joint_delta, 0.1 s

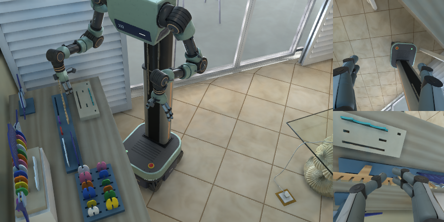R joints -3 20 110 28 -102 -61, 404 -285 191, 4 14 -99, 35 93 15, 11, tips 0 -12 146, 12 16 147, -12 16 147. L joints -27 12 138 11 -110 99, 260 259 219, 0 0 -100, 0 -100 0, 126, tips 0 75 145, 12 -74 147, -12 -74 147. Torso joints 918. Base. Camera 1186 879 1375, -59 -37 -72, -55 84 3

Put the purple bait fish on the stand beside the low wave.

R572480425495467297501i500500500m500500500 L500501500501500501500 B500500500
